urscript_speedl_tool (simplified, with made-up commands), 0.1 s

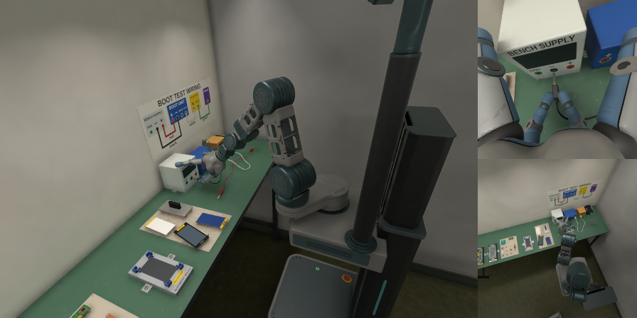R -221 574 892, -66 72 22, 75 61 25, 122, tips 0 -126 136, 126 0 136, 0 15 159, -22 0 161. Base. Camera 635, -4 49 87, 100 9 0

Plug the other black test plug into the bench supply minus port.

speedl(in_tool([0.011, -0.010, 0.014, 0.00, 0.00, 0.00]), a=5)
rq_move(86)
set_thumb([0.000, 0.000, 0.000])
set_index([0.000, 0.000, 0.000])
set_middle([0.000, 0.000, 0.000])
set_ring([0.000, 0.000, 0.000])
set_base([0.000, 0.000, 0.00])
